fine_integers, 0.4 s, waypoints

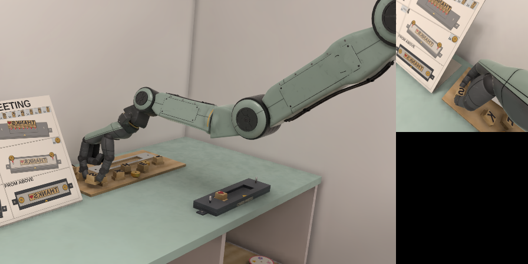R 827 152 51, -7 25 -97, 96 27 0, 12, tips 19 34 149, 20 79 150, 8 52 90, -13 49 80. Base. Camera -299 1103 585, 60 -75 -26, -76 -64 8
82673,15247,5070,-17670,-23265,-2358,1217,1931,3436,14855,2050,7928,14992,819,5198,8965,-1337,4852,7990,0,0,0

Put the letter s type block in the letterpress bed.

80058,14703,7913,-19335,-22067,-2549,0,2138,5266,14344,2385,5986,14479,825,5204,8331,-1336,4859,7411,-25,0,0
